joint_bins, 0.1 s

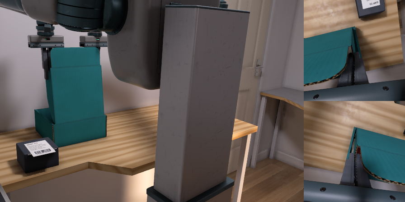R joints 98 28 -104 103 -83 79 -109, 578 -103 290, -4 1 -100, -4 100 1, 3. L joints 99 28 -106 101 -82 77 -117, 589 111 290, -4 0 -100, 14 99 -1, 3. Torso joints 883. Base. Camera -570 583 547, 71 -65 -27, -66 -75 6

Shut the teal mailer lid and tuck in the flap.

126 126 128 120 131 129 121 10 127 126 127 119 131 128 122 10 127 128 128 128
